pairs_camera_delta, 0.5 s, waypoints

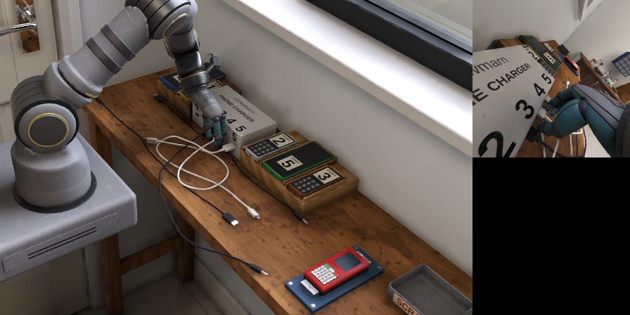R -51 -43 1476, -1 81 59, 54 50 -68, 22, tips 13 22 105, 18 56 105, 3 56 105. Base. Camera 1689, 5 -80 -60

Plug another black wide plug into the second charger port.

position x=-3 y=+0 z=-4 rotation rx=+1.1 ry=-3.7 rz=-0.4 grip=-1 thumb thumb_x=+0 thumb_y=+0 thumb_z=+0 index index_x=+0 index_y=+1 index_z=+0 middle middle_x=+0 middle_y=+1 middle_z=+0 | base forward=+0 left=+0 turn_left=+0.0
